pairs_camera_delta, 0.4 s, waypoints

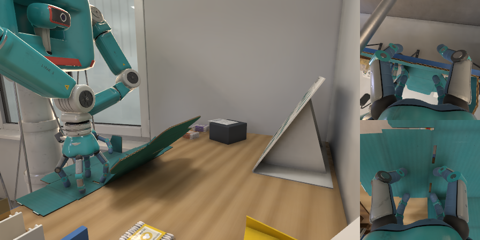R -247 158 562, 3 98 20, 97 -7 24, 70, tips 0 -42 123, 42 0 123, 0 41 123, -42 0 123. L -291 132 744, 53 74 -43, -2 51 86, 90, tips 0 51 123, 51 0 123, 0 -52 123, -52 0 123. Base. Camera 1057, -2 -98 -20

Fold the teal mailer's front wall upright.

R: position x=+0 y=+9 z=+0 rotation rx=+0.3 ry=-0.2 rz=+0.6 grip=+1 thumb thumb_x=+0 thumb_y=+0 thumb_z=+0 index index_x=+4 index_y=+0 index_z=+1 middle middle_x=+0 middle_y=+2 middle_z=+0 ring ring_x=-6 ring_y=+0 ring_z=+2 | L: position x=+8 y=+2 z=-4 rotation rx=+0.2 ry=+0.0 rz=+0.2 grip=+1 thumb thumb_x=+0 thumb_y=+0 thumb_z=+0 index index_x=+0 index_y=+0 index_z=+0 middle middle_x=+0 middle_y=+0 middle_z=+0 ring ring_x=+0 ring_y=+0 ring_z=+0 | base forward=+0 left=+0 turn_left=+0.0
